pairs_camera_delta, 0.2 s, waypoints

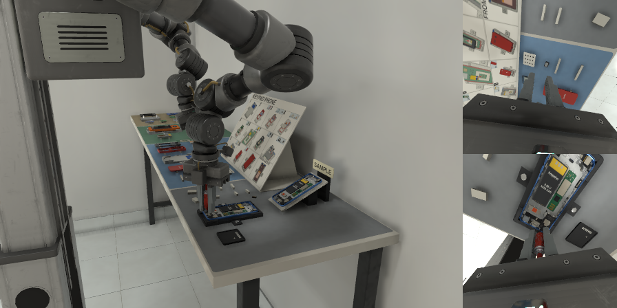R -63 138 892, 1 96 29, 89 12 -43, 15. L -94 -44 1179, 32 85 41, -90 41 -14, 22. Base. Camera 430, 0 -96 -29

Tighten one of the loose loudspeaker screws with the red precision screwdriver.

R: position x=-1 y=+0 z=+0 rotation rx=-0.1 ry=-30.6 rz=-9.2 grip=-14 | L: position x=+0 y=+0 z=+0 | base forward=+0 left=+0 turn_left=+0.0
